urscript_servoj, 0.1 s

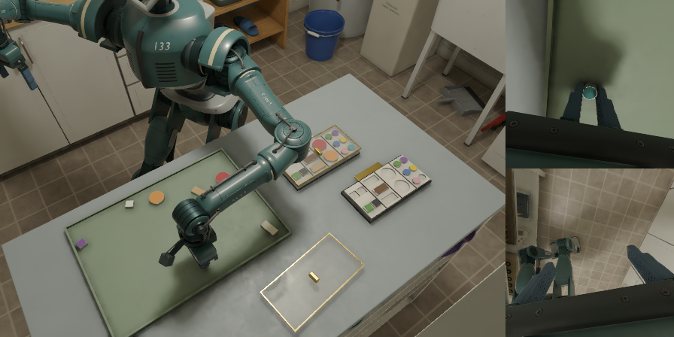R joints 50 82 -23 125 -77 115 -137, 310 -367 170, 0 0 -100, 0 -100 0, 110. L joints 84 61 -87 86 87 -88 -4, 496 389 25, 0 1 -100, -47 -88 -1, 21. Torso joints 338. Base. Camera 812 702 958, -54 -28 -79, -47 88 0
servoj([0.8760, 1.4391, -0.3985, 2.1861, -1.3506, 2.0104, -2.3962]) # right
rq_move(0) # right
servoj([1.4603, 1.0733, -1.5110, 1.4973, 1.5142, -1.5327, -0.0615]) # left
rq_move(207) # left
set_torso([0.338])
set_base([0.000, 0.000, 0.0000])

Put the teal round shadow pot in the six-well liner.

servoj([1.4901, 1.0905, -1.4923, 1.5156, 1.5264, -1.5774, -0.0619]) # left
rq_move(227) # left
